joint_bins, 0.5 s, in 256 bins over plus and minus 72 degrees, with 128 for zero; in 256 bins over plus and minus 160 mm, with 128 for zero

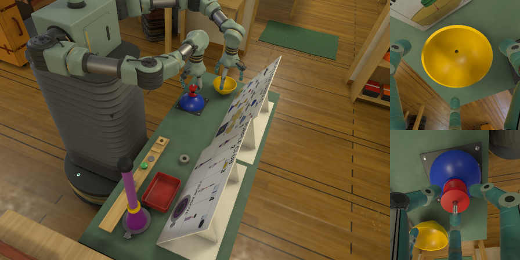R joints 87 -9 -88 74 -130 112 86, 467 141 105, 0 0 -100, -77 64 0, 46, tips 0 -31 146, 28 16 147, -26 15 147. L joints 95 42 -106 78 -112 94 -83, 577 304 84, 0 0 -100, 0 -100 0, 133, tips 0 75 146, 64 -37 147, -64 -37 147. Torso joints 289. Base. Camera 810 -808 915, -21 64 -74, 92 38 7

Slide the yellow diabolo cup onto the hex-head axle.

129 129 131 128 126 133 121 84 128 127 128 127 128 128 128 127 128 123 128 128 128 127 124 131 239 128 128 128 128 128 128 128 128 128 132 128 128 128
